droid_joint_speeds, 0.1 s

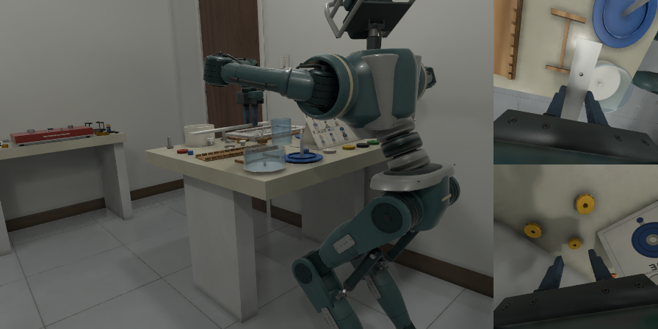R joints 104 82 -120 54 -74 52 -11, 438 -729 794, 40 -16 -90, 35 94 0, 47. L joints 105 34 -95 95 102 -92 152, 471 130 913, 0 0 -100, -100 0 0, 35. Torso joints 263. Base. Camera -572 1011 1055, 76 -61 -22, -64 -77 -6

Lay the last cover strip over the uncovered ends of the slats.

[-0.22, -0.05, -0.04, -0.03, 0.18, -0.21, -0.06, 0.62, 0.00, 0.00, 0.00, 0.00, 0.00, 0.00, 0.00, 0.77, 0.000, 0.000, 0.000, 0.00]
